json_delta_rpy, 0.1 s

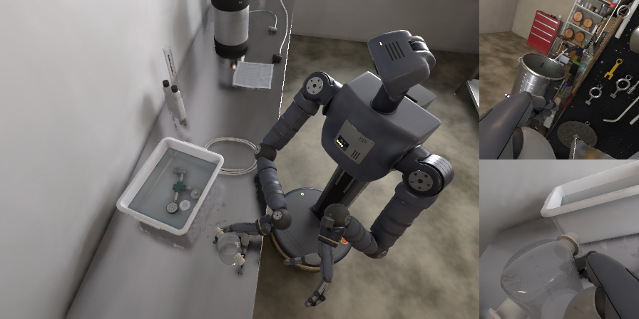R 632 0 951, 76 28 -59, 35 -94 0, 96, tips 15 -12 123, 21 106 124, 4 106 125, -12 107 122, -28 104 103. L 540 223 1106, 86 -17 -49, -19 -98 1, 96, tips 16 13 123, 21 -106 124, 4 -106 125, -12 -107 122, -28 -102 104. Camera 762 238 1945, -32 -45 -83, -82 57 1

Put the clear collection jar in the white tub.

{"right": {"position": {"x": 1.4, "y": 0.9, "z": -1.5}}}
